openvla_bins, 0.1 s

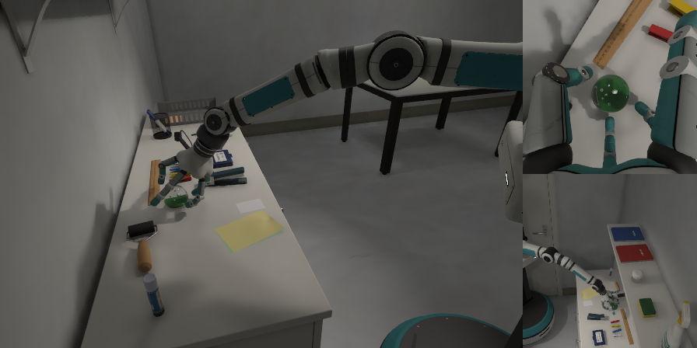R -236 45 886, -54 71 44, 84 51 21, 89, tips 0 -53 146, 112 -36 130, 31 43 146, -31 42 147, -111 -36 131. Camera 1309, -3 -88 -48

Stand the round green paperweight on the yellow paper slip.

128 129 128 128 128 128 145 128 128 128 128 128 128 128 128 128 128 128 128 128 128 128
